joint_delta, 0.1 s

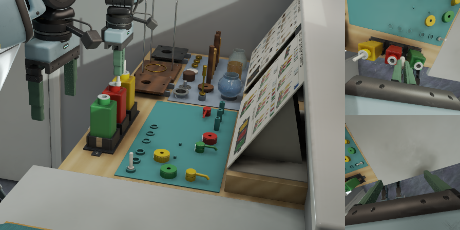R joints 139 53 -86 109 -70 106 -121, 443 -263 309, 0 0 -100, 0 -100 0, 110. L joints 140 53 -102 131 104 -86 82, 376 208 196, 1 -1 -100, 10 -99 1, 7. Torso joints 407. Base. Camera 887 -1062 717, -24 87 -43, 95 30 6

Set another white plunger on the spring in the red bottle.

R500500500499500500499500 L507556502541504482488493 B500500500
